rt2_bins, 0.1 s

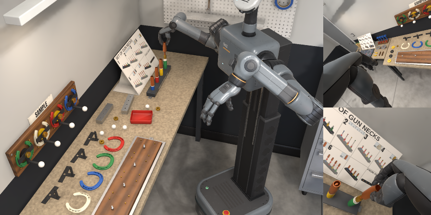R 136 -752 1094, 0 -3 -100, 61 -79 2, 14, tips 16 30 123, 25 61 125, 6 60 125, -13 42 57. L 472 381 1430, 0 0 -100, -100 0 0, 96, tips 17 13 122, 29 -106 123, 6 -107 125, -18 -107 121. Base. Camera 1111 1257 2318, -33 -71 -63, -90 44 -3

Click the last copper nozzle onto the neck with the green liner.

0 128 127 124 128 128 128 255 128 128 128 128 128 128 128 128 128 128 128 128 128 128 128 128 128 128 0 128 128 128 128 128 128 128 128 128 128 128 128 128 128 128
